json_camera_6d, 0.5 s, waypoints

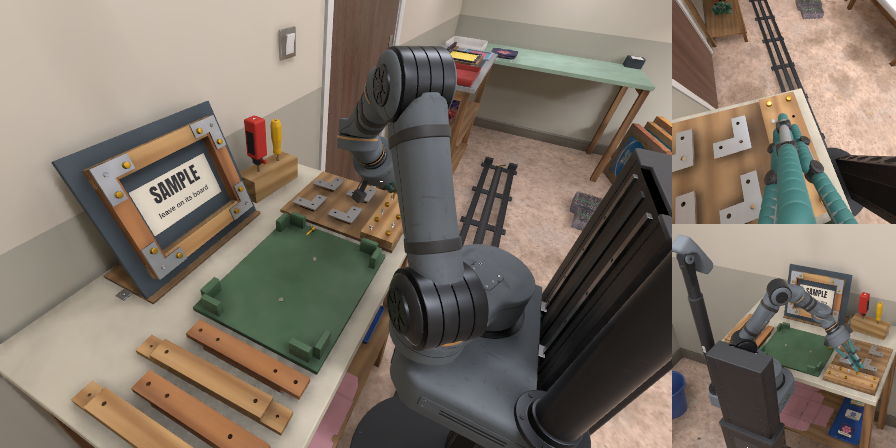R 161 -98 952, 40 26 88, 91 -25 -34, 16. Base. Camera 582, 7 -78 -62
{"arm": {"position": [0.161, -0.098, 0.952], "rotation": [-0.130, -0.933, 0.334, 0.908, -0.248, -0.338], "gripper": 0.016}, "base": [0.000, 0.000, 0.000]}

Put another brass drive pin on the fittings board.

{"arm": {"position": [0.193, -0.068, 0.963], "rotation": [0.049, -0.982, 0.183, 0.890, -0.040, -0.454], "gripper": 0.014}, "base": [0.000, 0.000, 0.000]}
